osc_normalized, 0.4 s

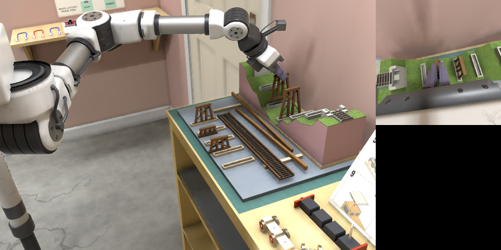R 902 175 142, 64 0 -77, 1 -100 1, 7. Camera 343 -673 589, 26 82 -52, 94 -34 -7

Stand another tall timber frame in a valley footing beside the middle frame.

[0.000, 0.000, -0.069, 0.000, 0.000, 0.000, 0.88]
